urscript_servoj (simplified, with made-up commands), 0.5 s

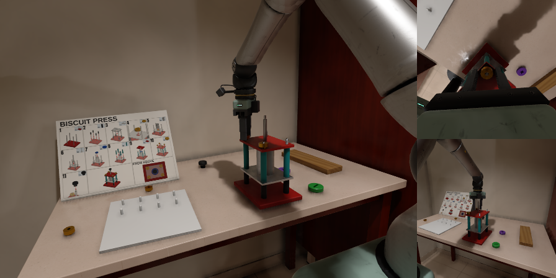R joints -10 31 -13 91 8 58 129, 593 13 194, 0 1 -100, 72 -70 0, 40. Torso joints 518. Base. Camera -114 386 387, 92 -31 -24, -34 -94 -6
servoj([-0.1830, 0.5458, -0.2264, 1.5896, 0.1438, 1.0204, 2.2579])
rq_move(162)
set_torso([0.518])
set_base([0.000, 0.000, 0.0000])

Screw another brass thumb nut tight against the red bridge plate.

servoj([-0.2082, 0.5890, -0.2019, 1.4711, 0.1643, 1.0697, 2.2681])
